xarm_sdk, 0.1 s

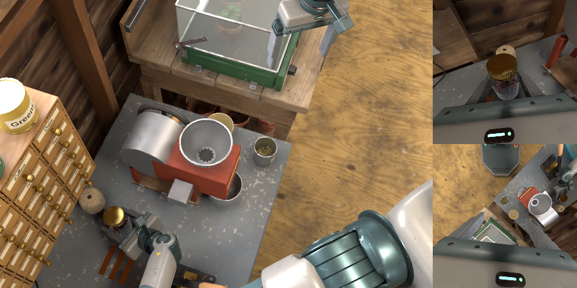R 517 58 604, 4 0 -100, 14 99 1, 115. L 533 587 67, 73 41 -54, 48 -88 -2, 70. Camera 31 501 1386, 41 -21 -89, -43 -90 1
right.set_servo_cartesian([517.3, 57.8, 603.7, 179.5, 2.4, 172.0])
right.set_gripper_position(764)
left.set_servo_cartesian([533.5, 587.3, 67.0, -178.1, -57.3, 27.1])
left.set_gripper_position(465)

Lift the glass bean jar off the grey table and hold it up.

right.set_servo_cartesian([506.2, 68.2, 570.8, 175.7, 6.7, 153.1])
right.set_gripper_position(737)
left.set_servo_cartesian([494.8, 539.8, 74.8, -174.8, -49.9, 13.4])
left.set_gripper_position(397)
